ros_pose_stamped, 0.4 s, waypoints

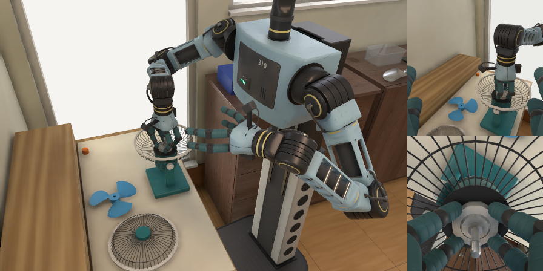R 371 -118 184, 0 0 -100, 39 -92 0, 24, tips 19 -20 130, 19 20 130, -19 20 131, -19 -19 130. L 361 158 425, 39 -91 -15, -92 -39 -4, 112, tips 19 66 131, 19 -66 131, -19 -66 131, -19 66 131. Base. Camera 692 728 883, -39 -71 -59, -88 47 2
right_pose: {position: {x: 0.3710, y: -0.1178, z: 0.1844}, orientation: {x: 0.980, y: 0.198, z: 0.000, w: 0.001}}
right_gripper: {position: 0.0240}
right_thumb: {thumb_x: 0.0193, thumb_y: -0.0199, thumb_z: 0.1301}
right_index: {index_x: 0.0186, index_y: 0.0203, index_z: 0.1301}
right_middle: {middle_x: -0.0186, middle_y: 0.0203, middle_z: 0.1306}
right_ring: {ring_x: -0.0186, ring_y: -0.0193, ring_z: 0.1302}
left_pose: {position: {x: 0.3606, y: 0.1575, z: 0.4251}, orientation: {x: 0.624, y: -0.432, z: 0.551, w: 0.347}}
left_gripper: {position: 0.1117}
left_thumb: {thumb_x: 0.0186, thumb_y: 0.0661, thumb_z: 0.1310}
left_index: {index_x: 0.0186, index_y: -0.0662, index_z: 0.1310}
left_middle: {middle_x: -0.0186, middle_y: -0.0662, middle_z: 0.1310}
left_ring: {ring_x: -0.0186, ring_y: 0.0662, ring_z: 0.1310}
base: {forward: 0.0000, left: 0.0000, turn_left: 0.000}

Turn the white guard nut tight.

right_pose: {position: {x: 0.3716, y: -0.1176, z: 0.1844}, orientation: {x: 0.987, y: 0.158, z: 0.000, w: 0.001}}
right_gripper: {position: 0.0098}
right_thumb: {thumb_x: 0.0186, thumb_y: -0.0069, thumb_z: 0.1256}
right_index: {index_x: 0.0186, index_y: 0.0006, index_z: 0.1222}
right_middle: {middle_x: -0.0186, middle_y: -0.0010, middle_z: 0.1219}
right_ring: {ring_x: -0.0186, ring_y: -0.0004, ring_z: 0.1227}
left_pose: {position: {x: 0.3604, y: 0.1574, z: 0.4252}, orientation: {x: 0.623, y: -0.432, z: 0.552, w: 0.346}}
base: {forward: -0.0004, left: 0.0003, turn_left: 0.000}
